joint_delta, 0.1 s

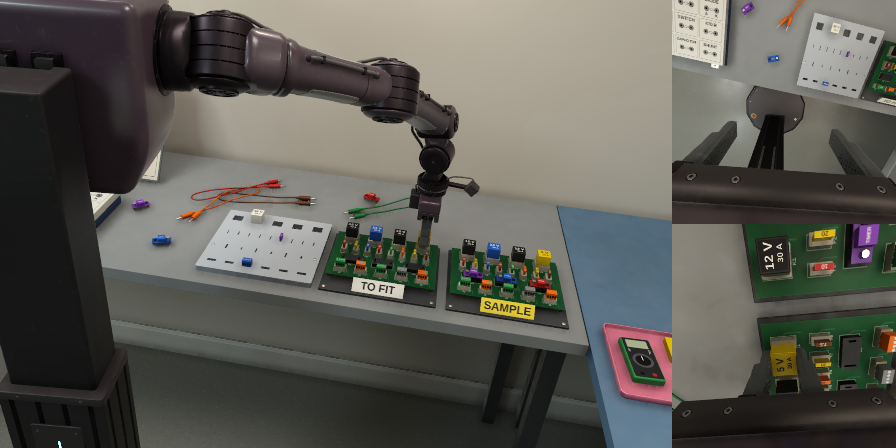R joints 58 61 -89 41 -60 9 -10, 433 -608 40, 1 0 -100, -99 13 -1, 27. L joints 153 5 -112 119 -41 47 -147, 303 -51 415, 0 0 -100, 0 -100 0, 110. Torso joints 877. Base. Camera -820 -421 824, 85 1 -52, 5 -100 6

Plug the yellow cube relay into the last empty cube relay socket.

R488463489442513522486473 L498493498490500503497500 B500500500
